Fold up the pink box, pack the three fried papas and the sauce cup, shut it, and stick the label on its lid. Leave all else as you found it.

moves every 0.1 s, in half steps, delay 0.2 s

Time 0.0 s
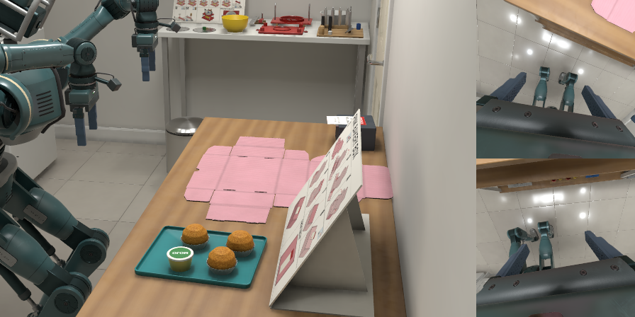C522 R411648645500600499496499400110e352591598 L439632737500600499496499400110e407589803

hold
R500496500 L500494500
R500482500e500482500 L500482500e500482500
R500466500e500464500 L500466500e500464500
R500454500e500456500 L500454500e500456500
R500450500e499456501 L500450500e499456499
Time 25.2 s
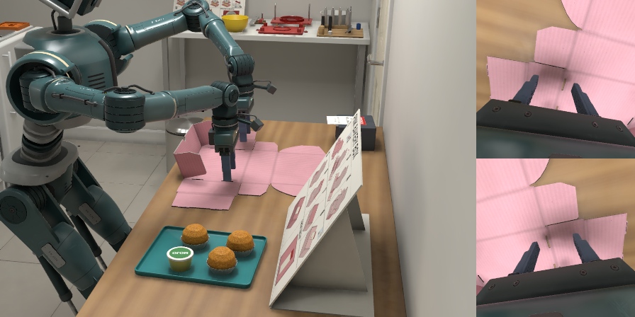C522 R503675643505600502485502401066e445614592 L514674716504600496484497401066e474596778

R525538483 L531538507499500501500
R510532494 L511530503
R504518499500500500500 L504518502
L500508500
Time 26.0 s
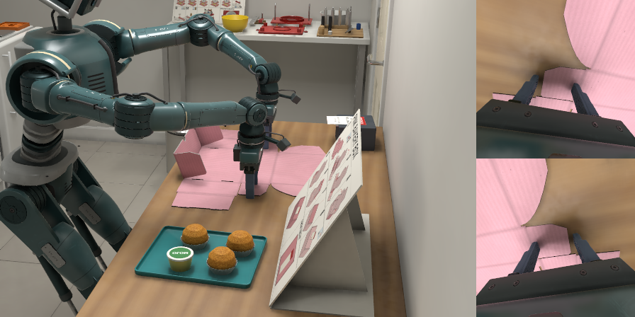C522 R515682635501600506484506401067e449619597 L528681720499600494484494401066e478605774

R496504520 L488502481
R498504518 L492502485
hold
R499504511 L498500491
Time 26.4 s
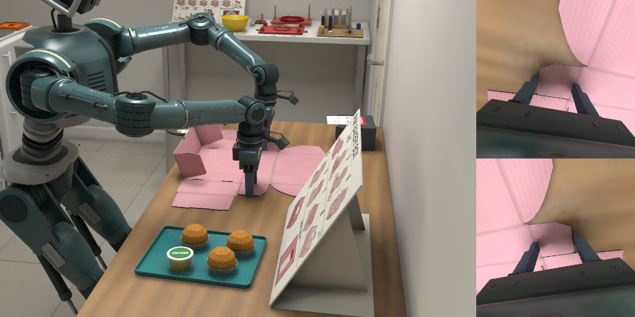C522 R514682637502600505485505401067e449618598 L526681718500600495485495401067e478604772

R499496511 L498494491
R499488511506498500500 L498486491494500502500
R499478511514498498500 L498476491486500502500
R499472511521500497500 L496472490480500502500
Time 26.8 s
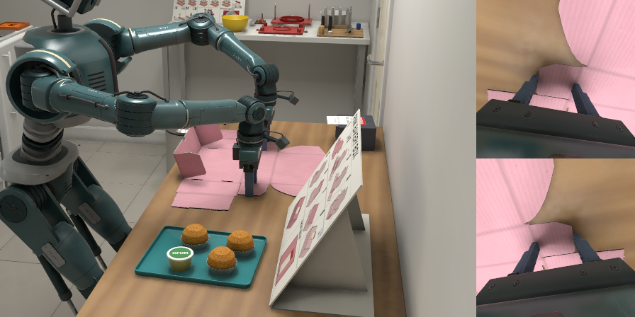C522 R514682638501600505485505401067e449618598 L526681718499600495485495401067e478604772

R501472513523500496500 L497472487477500504500
R502472514526498496500 L498472486474502504500
R502470517529498496500 L498470483471502504500
R502468523530500495500 L497468479470500505500
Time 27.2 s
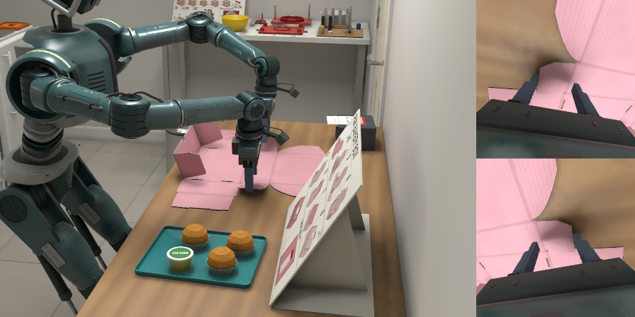C522 R514676638503598518485518403068e447617594 L526675717497598482486482403067e476604777

R503472527521498497500 L495472473479500503500
R503478530510498499463 L493480471490500501464
L496490477
R500500518 L495500483494502502500
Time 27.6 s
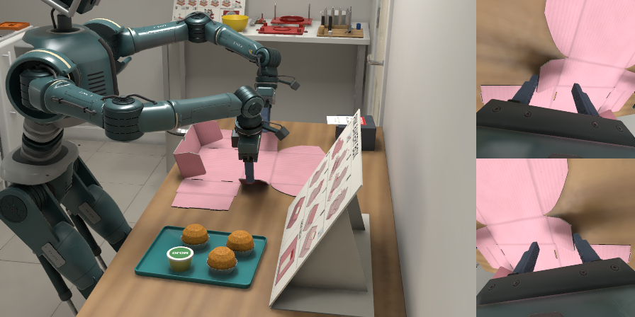C522 R515669640505595532486532406067e444618591 L526668715496595468486468406066e475605783

R503508527 L495508473e504498486
R503508543e513504515 L491510457e505498479
R506514551507498502500e516500518 L490514447
R504522550e515506516 L491522451496502504500
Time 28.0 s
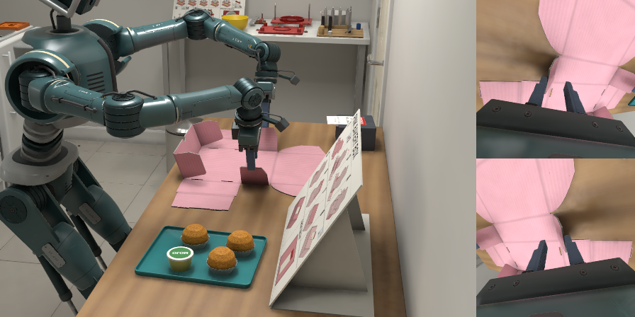C522 R515665643507594532486533407031e445616592 L526664713496594467486467407032e475602781

R505530544510498502500 L491530457490502504500
R503534543513498502500 L492536461487500503500
R502540536513500502500 L494542466488500505500
R501546531513500502500 L493546468488500505500
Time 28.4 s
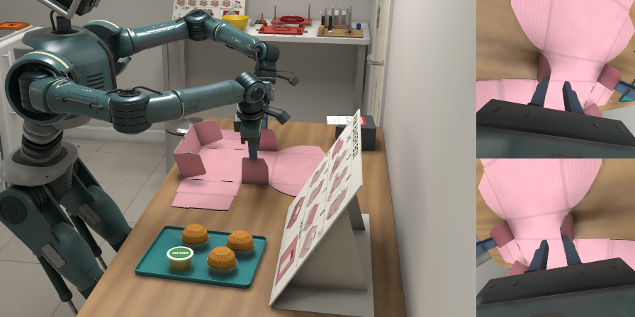C522 R517663654508592539487540409029e448616596 L524662701496592460486460409030e476603776

R505522533514500498500 L496526469486500502500
R501514528513500497500 L493516474487500501500
R503520521510500496500 L496520477490500501500
R503522516507500499500 L498522483493500501500
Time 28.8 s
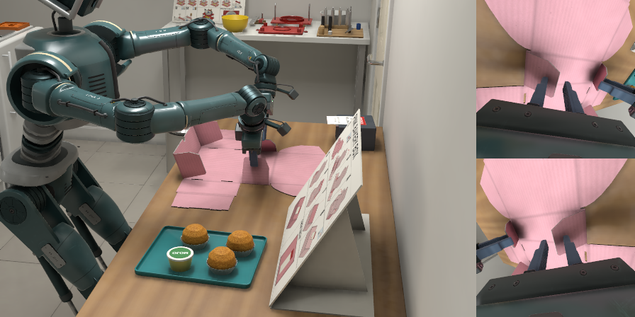C522 R517670660507588546487547413031e449621597 L523669696493589454487454412031e477608776

R502520511 L498518489
R502516509 L499516493
R501510504 L499510496
R500504500497500500500 L499504499503500500500
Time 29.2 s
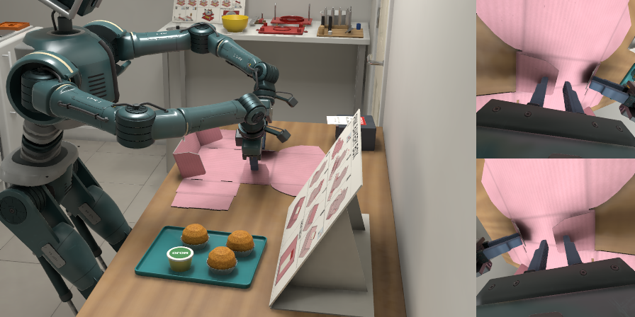C522 R518675663508586550487550415031e449624598 L522674693493586450487450415031e478612775

R499488493487500501500 L501488507511500498500
R498474486477500504500 L503474513523500496500
R497468479471500504500 L504468523529500496500
R496470471469500504500 L504468529531500496500e497450476
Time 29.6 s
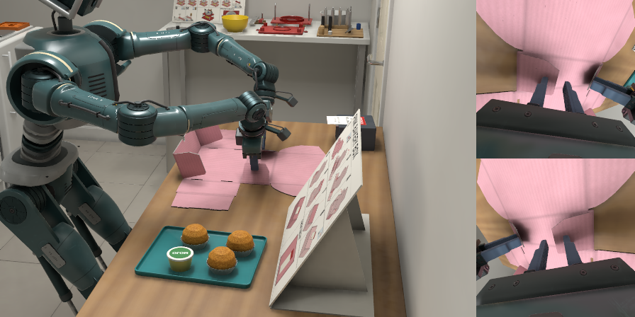C522 R518673662507589544487545411031e449623599 L523672693494589456487455412031e478611773

R494472466469500504500 L508470536532500493500e496450477
R492472458470500505535 L506470543530500495535
R481466445473500505500 L498466561529500496500
R466462434477500504500 L489462574524500497500
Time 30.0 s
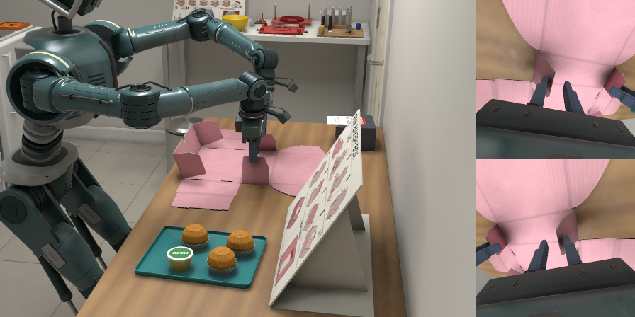C522 R517667655504597522486523404031e452614602 L523666700497597478485477404032e478600768

R449482428486500502500 L472480583514500498500
R439508428493500501500 L462508587
R435524432 L458526585
R433530434499500501500 L457530584501500501500e466502579
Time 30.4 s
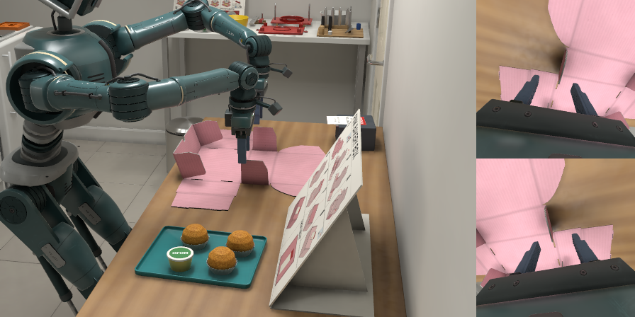C522 R508661641502600508485508401066e447608596 L519660717499600492485492401066e474593775

R432530432 L454530584e463504573
R435532432499500501500 L457530581503500500500e459508571
R444544440 L463542576
R456554451 L472554562
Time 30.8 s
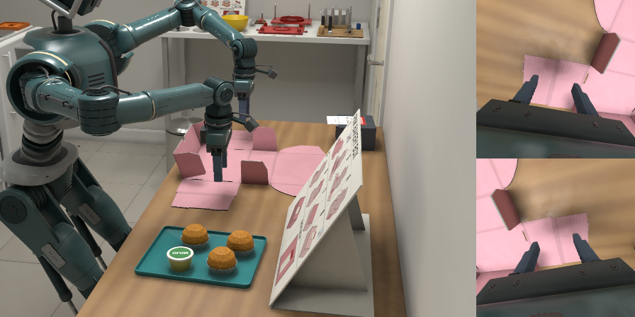C522 R491668624502600507485507401066e429611578 L508668737500600493485493401066e464594798

R475556466e473512484 L485558540501500501500
R491550481e490510495 L496550520e499538514
R499534493 L501536507
R500520497 L501520501
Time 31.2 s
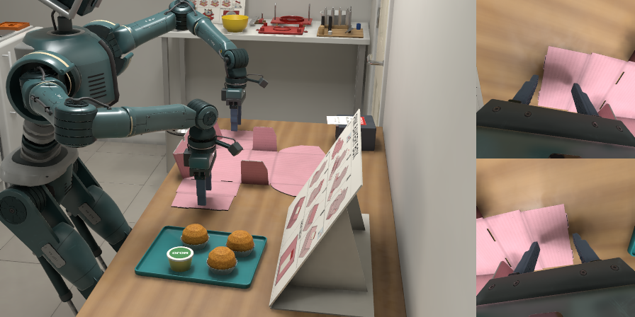C522 R485680616501600507485507401066e422615573 L505679747499600494485494401066e460601805

R500508500 L501508499
hold
hold
R501506510 L499504490
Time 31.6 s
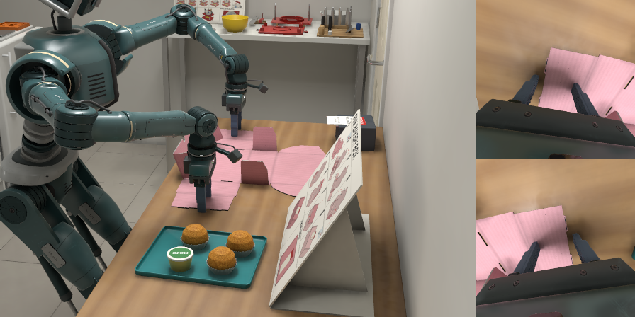C522 R485682616502600506485506401066e422616573 L505681747500600494485494401066e461603805

R502506517 L497504481
R502504523 L497504479
R502504520 L498502483
R502504514
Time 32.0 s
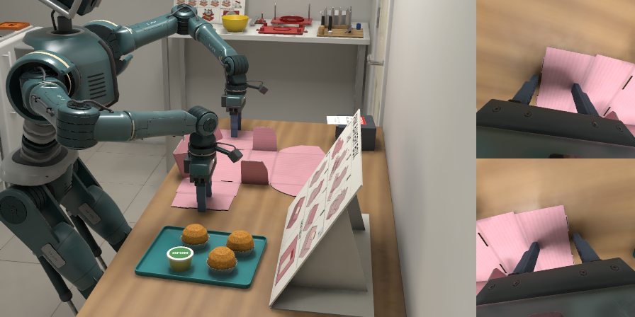C522 R485682617501600505485505401066e423616574 L505681745500600495485495401067e462602804

hold
R501494510 L499494493496500501500
R501486510506500500500 L499484493
R502478509507500499500 L499476493493500501500
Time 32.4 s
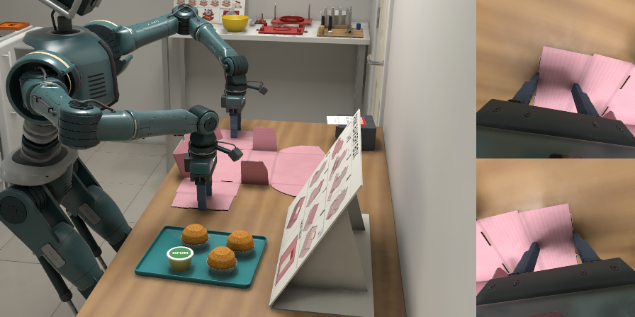C522 R485682619501600505485505401067e424616574 L504681744499600495485495401067e462602803

R501476510509498498500 L499474490
R501476513 L498476489493502501500
R502474514507500499500 L498474486493502501500
R503472519 L498474483
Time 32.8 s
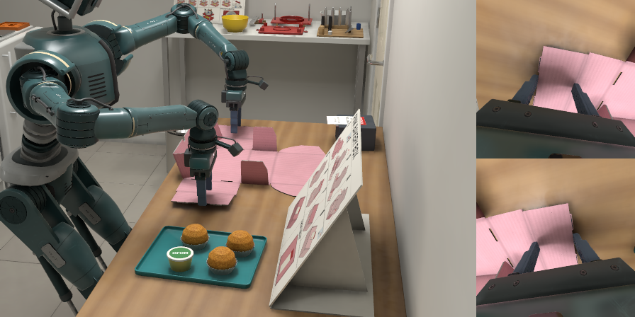C522 R485678619501600508485508401067e423615574 L504677744499600493485492401067e461601804

R504472520 L498472480494500500500
R504472526504498499500 L497472476
R504472531 L496472471
R505472536 L495472464496500501500
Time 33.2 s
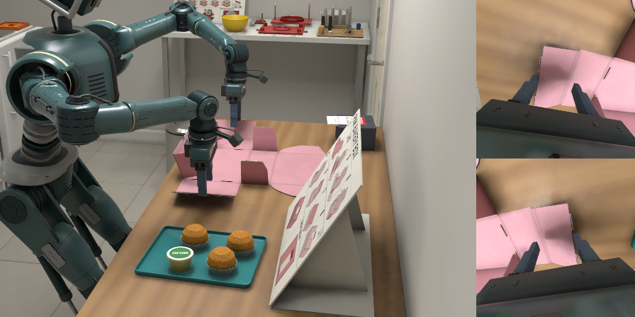C522 R486671622502600509484509402067e423613574 L504670741499600490485490402067e461599804

R506476540506498500500 L494474460e508482482
R506480546 L493480456493502501500e510484481
R506484548507498499500 L493484453
R506490551 L491490451
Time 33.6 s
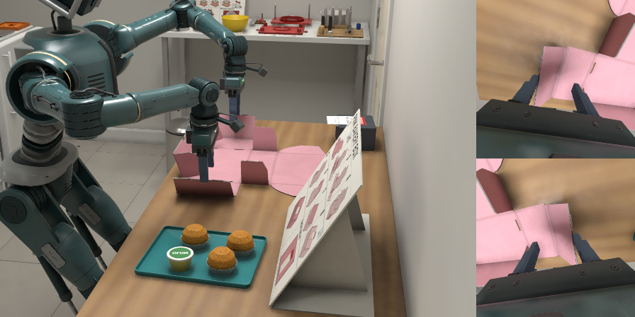C522 R487665627502599510485510402067e426611576 L503664736499599490485490402067e462596801

R507498553506500500500 L492496449494500502500
R507506553508500500500e524496518 L492504449493500501500
R507512553508500500500 L490512450491500502500
R506522548510500499500 L491522451490500504500
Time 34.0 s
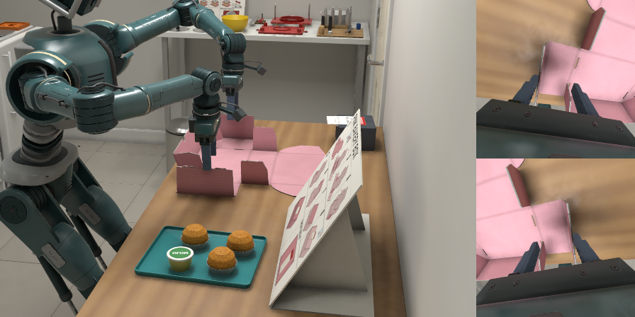C522 R489662639503599513485513402066e432609581 L502661724499599487485487402066e466594795

R505530544513500499500 L493530456489500502500
R502536536511500501500 L494536466489500502500
R501540528510500502500 L495540473490500504500
R504530526510500499500 L496534477491500502500
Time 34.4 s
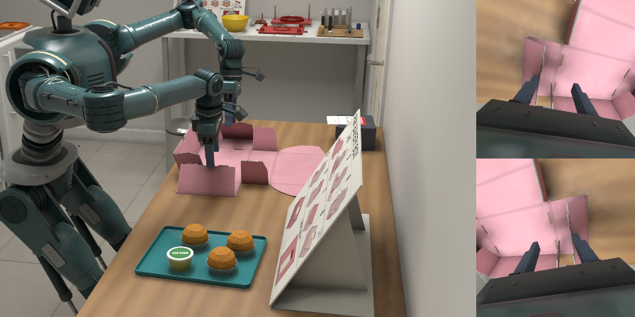C522 R490665647504598519486519403066e436610583 L500664715498598481485481403066e468595791

R504524520509500498500 L497524481493500501500e506508492
R502520514 L497518487494500500500
R502514509504500499500 L499514490496500501500
R501510504 L500510494
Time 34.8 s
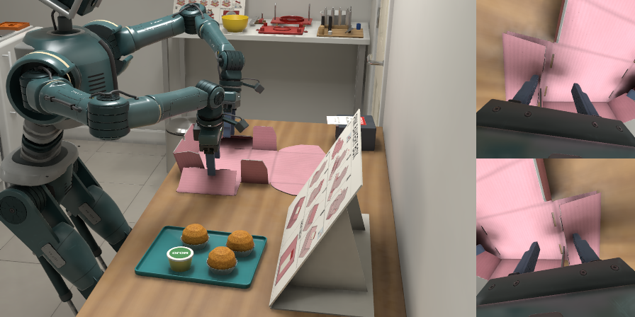C522 R490672652504597524486525404066e437614584 L499671711496597476485476404066e470599789

R499504499500500500500 L500504500500500500500
R497492484493500501500 L503492516506500498500
R495484467484500503500 L505484533514500498500
R494488457481500503500 L507488544520500496500
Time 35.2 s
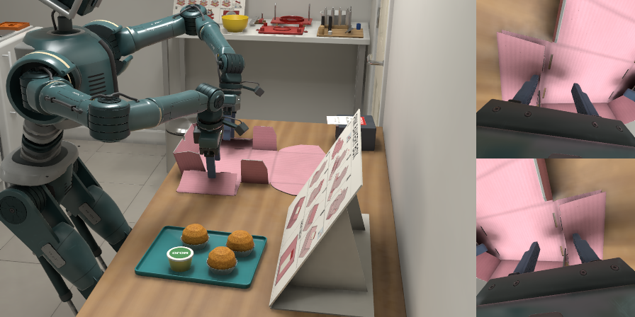C522 R490673652504597525486525404066e437616584 L499672711496597475485475404066e471600789

R494498452479500503479 L510498550523500496479
R491508430474500504500 L512508570524500497500
R489516416474500504461e480488483 L512514583524500497464e486492520
R490514434486500502500 L510514566516500497500e488494519
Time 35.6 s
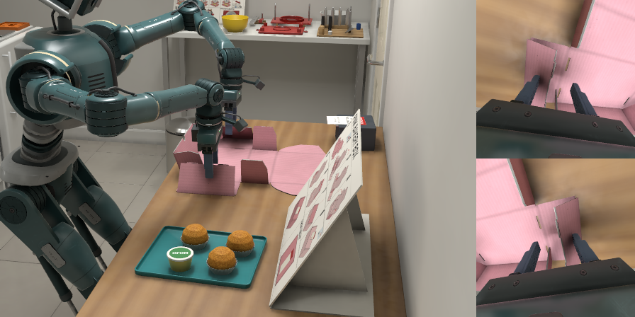C522 R488672639501600507485507401055e435612583 L501671724499600493485493401053e469596791

R494506463 L506506537
R498504483 L502504517
hold
R500500500
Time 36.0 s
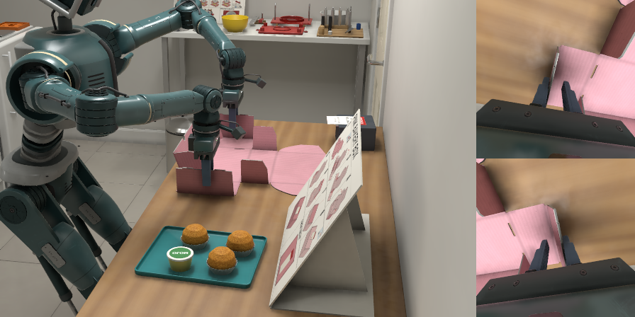C522 R487673630500600501485501401025e432611580 L503673733500600500485500401026e467596794

R501500501499500499475 L501500499501500501475
hold
R500500500 L500500500500500500500
hold
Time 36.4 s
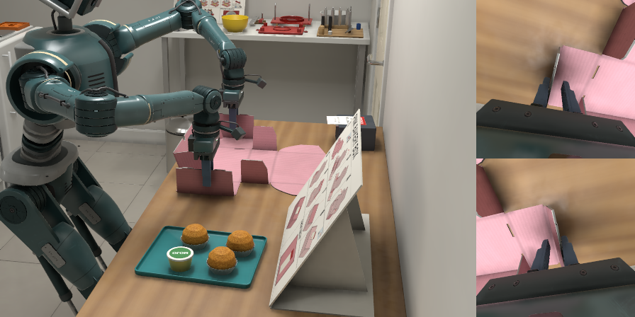C522 R487674630501600500485500401019e431611580 L503673733500600500485500401020e467596795

hold
hold
hold
hold
R498492504497498503500 L499492499503500500500
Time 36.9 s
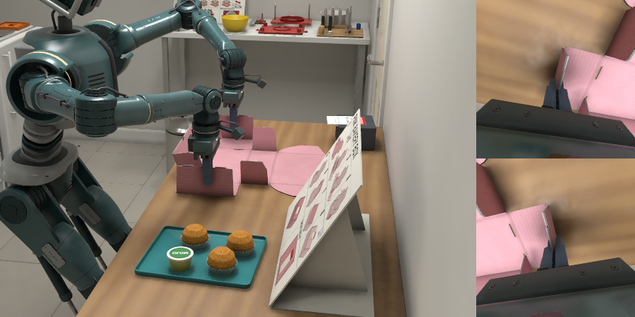C522 R487674629501600500485500401002e431611580 L503673734500600500485500401002e467596795

R500482506491500502500 L497482497507500499500
R500476508490500501500 L499476493510500496500
R502474511489498502500 L498472489511500498500
R502472514487498503500 L498470483513500497500
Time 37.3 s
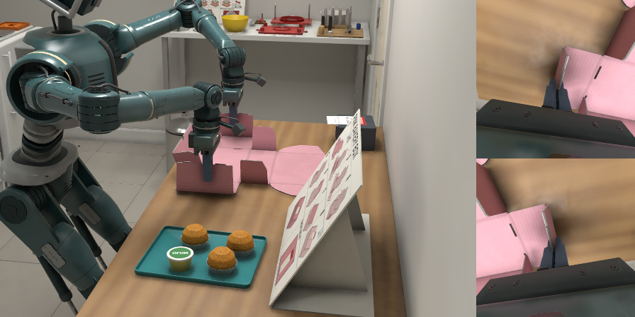C522 R487671630500600495484495401002e433610581 L502670733500600505485505401002e467594793

R503468521487498503500 L498468480513502497500
R503468527487498503500 L497466473513502497500
R503468530487498503500 L497468470513500497500
R504472529489498502500 L497472470513500497500
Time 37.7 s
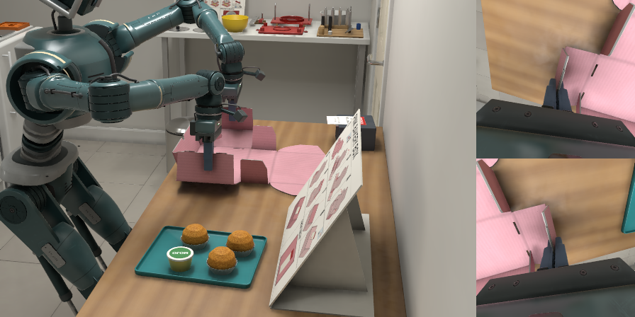C522 R487665633498599483485483403002e438606586 L502664731502599517485517403002e469590786

R503478527491498502500 L496478471509500498500
R503486521 L497484479
R501494513 L499494487
R499508499506498500500 L501508504494502500500e495498510
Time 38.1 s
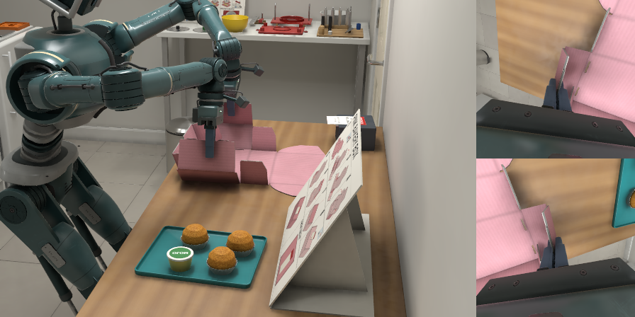C522 R488659638497596474485473405002e444601593 L501658725504596527486527405002e471585777

R497520484508498500531 L503520516490502501531
R496528477516498499500 L504528523486500502500
R496530474517500498500 L504530526483500502500
R496524480514500498500 L503524521486500502500
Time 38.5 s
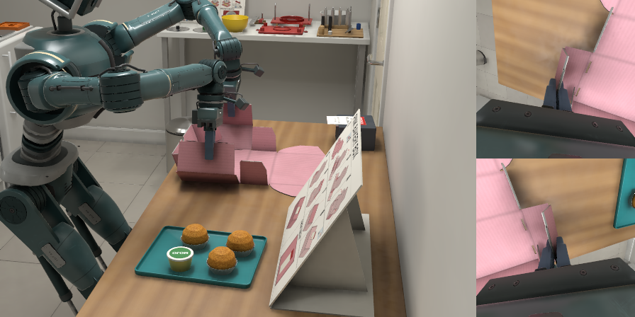C522 R488661636497597477486477404011e443602592 L501660727503597522485523404007e470585778

R503514489510500499520 L508514512490500501524
R536502492508500503500 L540500497493500504500
R568488493508500506500 L576486483494500508500
R585482494509502508500 L593480476495500512500
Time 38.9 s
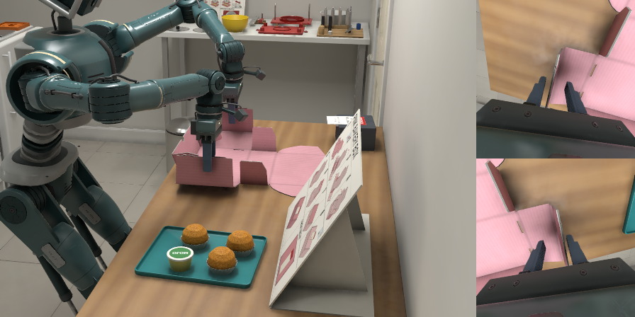C522 R490665632497599488485487402044e439606587 L506664730501599512485512402044e469590785

R587482495509502508500 L588474470494498514500
R583482512508500509500 L554464449493498519500
R577482533509500510500 L521456430493500525500
R571488552511500509500 L501460432494500524500
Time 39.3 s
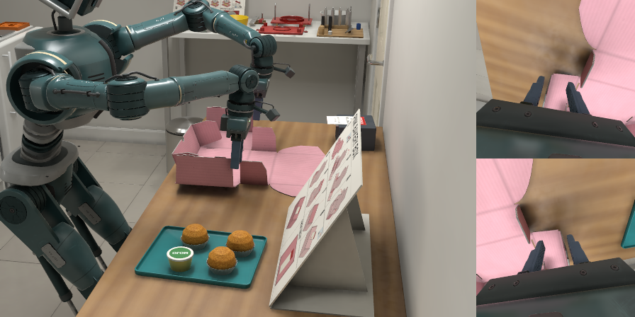C522 R507662632491599494485493401044e446607594 L522659725491599508485506401044e475594775

R556502560511500509500 L494468449496498517500
R528536547507500505500 L496482471498498510500
R503566527
R492570509500500500500
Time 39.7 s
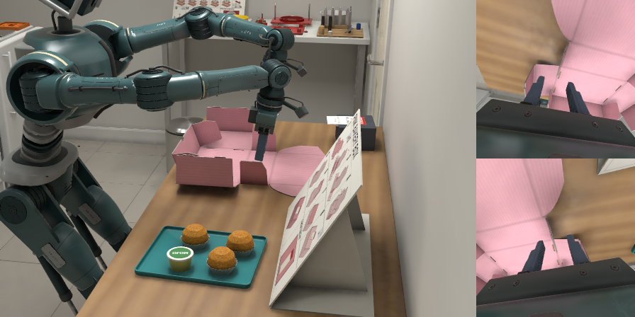C522 R520663644483599503485500401044e459610618 L523651712474597504485500401044e478597756

R493552507500500500476
R495528510
R499508511
hold
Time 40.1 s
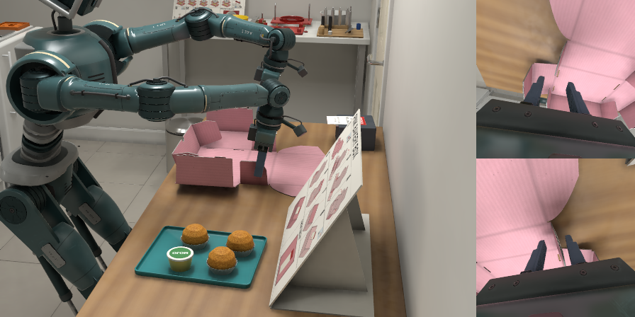C522 R519674645483598503485500401034e459615617 L523651711474597504485500401044e478597756

hold
R500500500500500500480 L499500499
hold
hold
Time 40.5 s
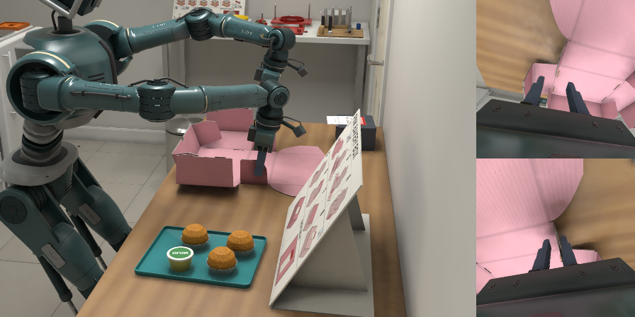C522 R519674647483599503485500401012e459616617 L522651711474597504485500401044e478597756

hold
hold
hold
R499496501499500490500e491486478 Le500500500
R494492502498500480500
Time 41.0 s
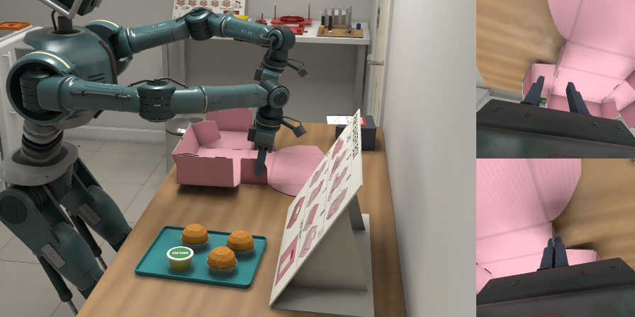C522 R519674647483599503485500401002e459616617 L522651711474597504485500401044e478597756

R490488501496500471500
R487486501494500466500
R484486501495500461500
R483486502495500461500
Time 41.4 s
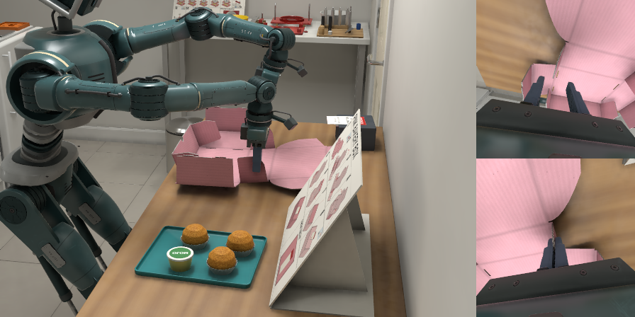C522 R517672647503600499485499401002e454611606 L522651711474597504485500401044e478597756

R484490503495498461500
R483490505494498463500 L500504500
R481492503494500463500 L493524501e501500507
R483494502496500466500 L486546502
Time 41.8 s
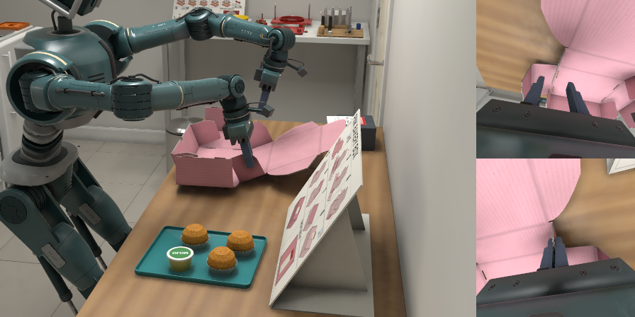C522 R514669647532595495485500401002e447608595 L522651711474597504485500401044e478597756

R491496502497498479500 L482558500
L482560500
L484552501
L489536499500500500476
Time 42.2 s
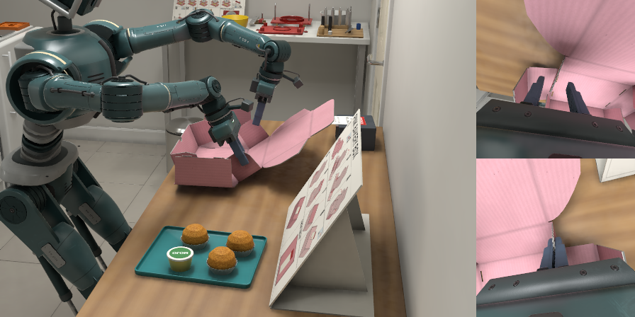C522 R511668648546588493485500401002e443607591 L519661711475597504485500401044e479599759

L492520494
L498506489
L499500490
hold
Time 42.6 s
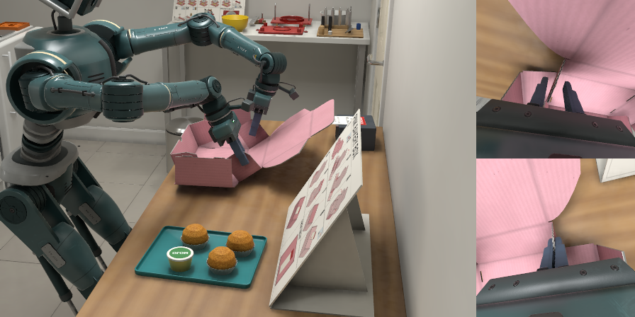C522 R511668648546589493485500401002e444607591 L517668710475597504485500401022e479602760

R500500500
L500500500500500500480
hold
hold
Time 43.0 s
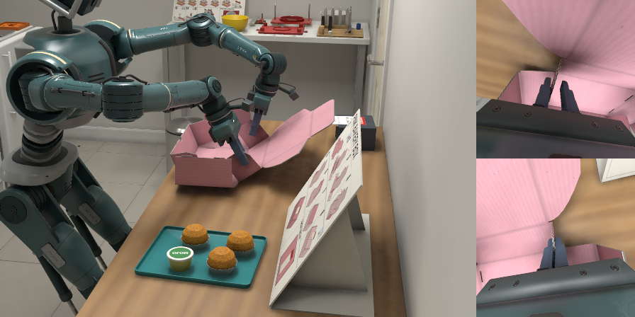C522 R511668648546589493485500401002e444607591 L517668710474597504485500401017e479602759

hold
hold
hold
L500500500500502500500
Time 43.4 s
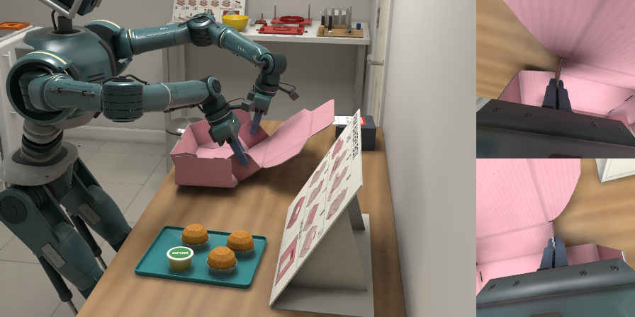C522 R511668648546589493485500401002e444607591 L517668710474597503486500401002e479602760

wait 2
R500498500500500497520
R499496501
R496490501
R490482501
